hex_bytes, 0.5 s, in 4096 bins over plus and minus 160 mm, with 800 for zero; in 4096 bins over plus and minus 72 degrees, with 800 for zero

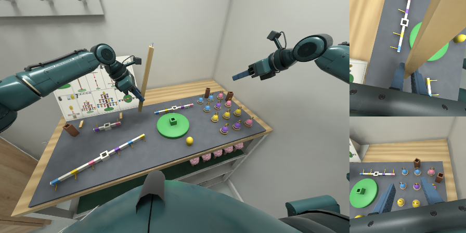R 285 226 485, -41 66 62, 83 0 55, 56. L -154 313 446, 40 91 13, 31 0 -95, 15. Base. Camera 1342, 0 70 72, 100 0 0

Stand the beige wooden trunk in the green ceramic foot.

8008008008008008007ECC13B3BA0D7FB9DA806FFF800800800
